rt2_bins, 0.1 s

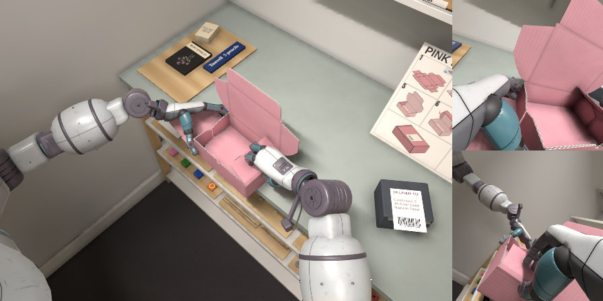R 737 84 895, 16 48 -86, 3 87 49, 34, tips 21 32 153, 30 87 155, 6 85 154. L 752 302 823, 1 -81 -59, -100 -2 1, 119, tips 23 18 147, 31 -149 141, 7 -145 144. Base. Camera 339 -283 1780, 35 45 -82, 72 -69 -7

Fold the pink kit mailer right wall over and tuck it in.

0 129 128 124 117 128 128 188 129 130 128 128 126 128 128 126 128 128 128 128 128 128 128 0 128 128 128 128 128 128 128 128 128 128 128 128
